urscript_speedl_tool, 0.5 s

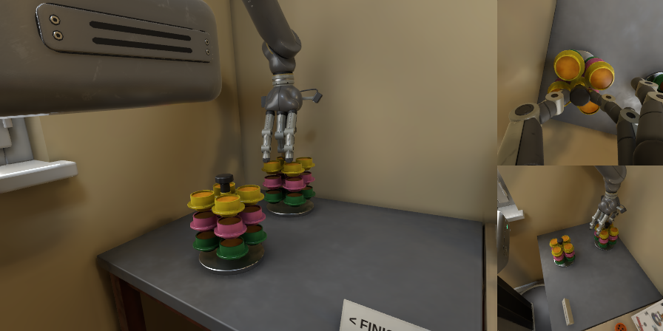R 97 144 831, 0 100 0, -36 0 -93, 30, tips 0 -28 176, 30 95 176, 0 25 178, -30 95 176. Camera 324, -2 22 98, 100 8 0

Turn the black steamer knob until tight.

speedl(in_tool([0.002, -0.002, 0.000, 0.03, 0.00, 0.69]), a=5)
rq_move(233)
set_thumb([0.000, 0.000, 0.000])
set_index([0.000, 0.000, 0.000])
set_middle([0.000, 0.000, 0.000])
set_ring([0.000, 0.000, 0.000])
